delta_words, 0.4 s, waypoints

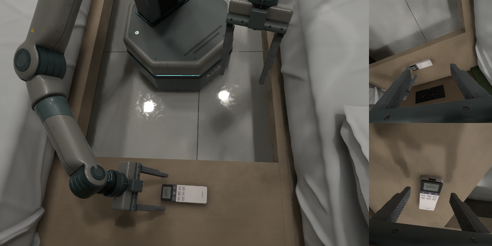R -127 796 73, 56 83 -3, 6 0 100, 90. L 110 536 335, -16 85 -50, 95 0 -30, 90. Camera 849, -6 93 36, 100 7 0

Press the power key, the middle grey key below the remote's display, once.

R right 20 down 31 near 1 tipright 3 close 13
